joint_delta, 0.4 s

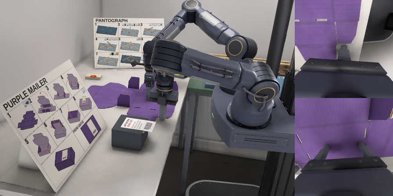R joints 37 58 50 106 -76 63 58, 454 -198 15, 1 0 -100, -7 -100 0, 96. L joints 12 67 49 112 -80 65 -13, 379 25 13, 0 0 -100, -98 18 0, 0. Torso joints 456. Base. Camera 332 1276 677, 8 -90 -42, -99 -11 4

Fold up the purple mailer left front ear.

R501511491499490492503500 L478503490506475490539501 T499 B500500500
